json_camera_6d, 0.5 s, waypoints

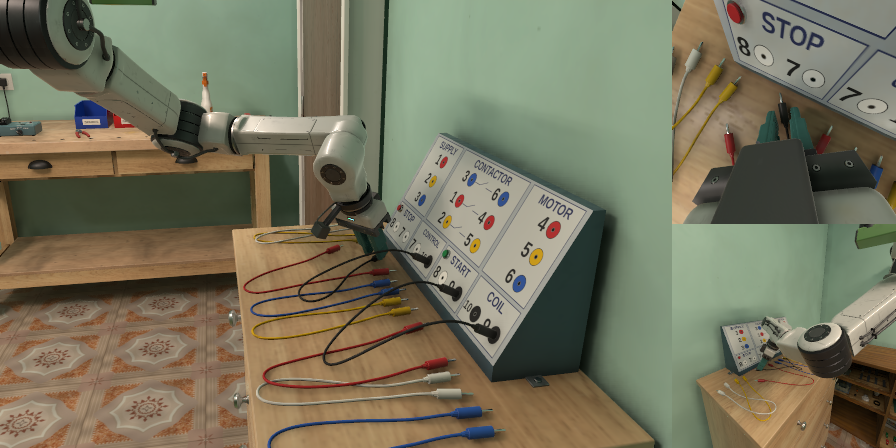R 77 49 1136, 32 70 64, 74 24 -63, 20. Base. Camera 451, 1 -94 -33
{"arm": {"position": [0.077, 0.049, 1.136], "rotation": [0.592, -0.676, 0.438, 0.738, 0.236, -0.633], "gripper": 0.020}, "base": [0.000, 0.000, 0.000]}

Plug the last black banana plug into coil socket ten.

{"arm": {"position": [0.080, 0.056, 1.142], "rotation": [0.593, -0.677, 0.436, 0.736, 0.236, -0.635], "gripper": 0.000}, "base": [0.000, 0.000, 0.000]}
